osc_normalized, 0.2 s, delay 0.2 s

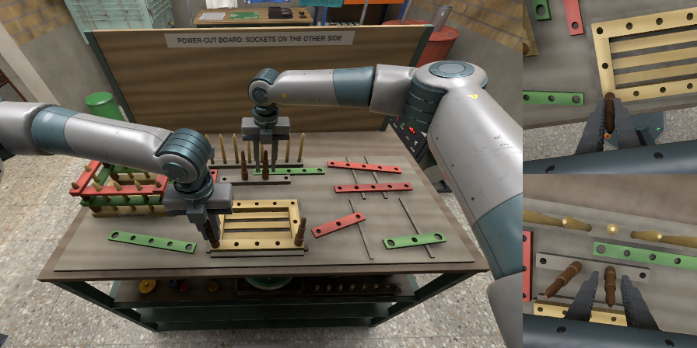R 666 -33 92, 0 0 -100, 0 -100 0, 38. L 426 107 96, 0 0 -100, 0 -100 0, 16. Base. Camera 151 -15 602, 68 -1 -73, -2 -100 -1

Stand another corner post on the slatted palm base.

[0.000, 0.000, 0.000, 0.000, 0.000, 0.000, 1.00, 0.000, 0.000, 0.000, 0.000, 0.000, 0.000, 0.36, 0.000, 0.000, 0.000]
